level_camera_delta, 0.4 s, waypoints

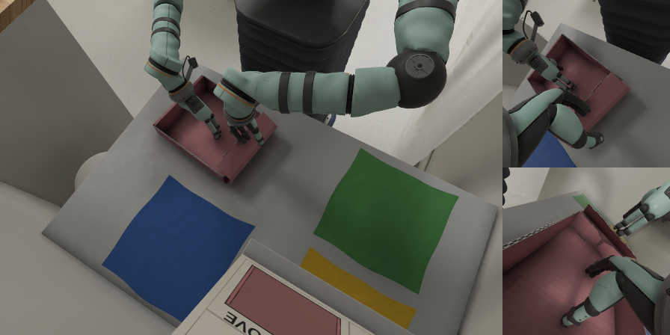R -147 784 436, 1 100 -1, 70 -2 -72, 78, tips 13 -5 104, 18 84 105, 4 85 105. L -16 686 339, 43 83 -34, 66 -55 -52, 41, tips 13 -13 104, 17 -65 105, 4 -68 105. Base. Camera 1598, -3 93 36, 100 3 0

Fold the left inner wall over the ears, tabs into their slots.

R500506500502500501502t500499501i500500500m499504500 L490512506500500499501t500500500i500500500m500499500 B500500500
